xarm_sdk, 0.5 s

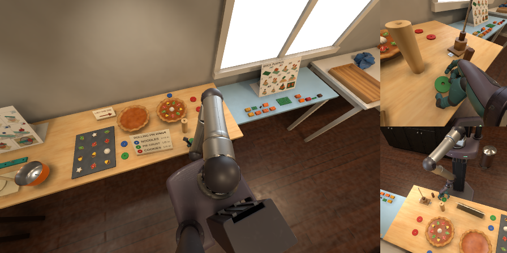R 416 -60 18, 51 23 -83, 41 -91 0, 40, tips 15 9 116, 15 84 116, 6 44 74, -10 41 66, -21 39 60. Base. Camera 5 127 982, 47 -20 -86, -39 -92 0
arm.set_servo_cartesian([415.8, -59.6, 17.8, -179.9, -33.9, 24.1])
arm.set_gripper_position(354)
arm.move_thumb(15.0, 9.0, 115.5)
arm.move_index(15.3, 84.4, 116.4)
arm.move_middle(6.2, 43.5, 74.3)
arm.move_ring(-10.1, 40.6, 65.8)
arm.move_little(-21.3, 39.2, 59.7)
base.move(0.0, 0.0, 0.0)

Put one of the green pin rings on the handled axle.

arm.set_servo_cartesian([418.4, -59.5, -1.3, -179.9, -33.8, 24.1])
arm.set_gripper_position(230)
arm.move_thumb(15.3, 17.4, 110.1)
arm.move_index(15.4, 78.1, 112.5)
arm.move_middle(6.2, 43.5, 74.2)
arm.move_ring(-10.4, 41.0, 66.4)
arm.move_little(-20.6, 39.4, 59.7)
base.move(0.0, 0.1, 0.0)
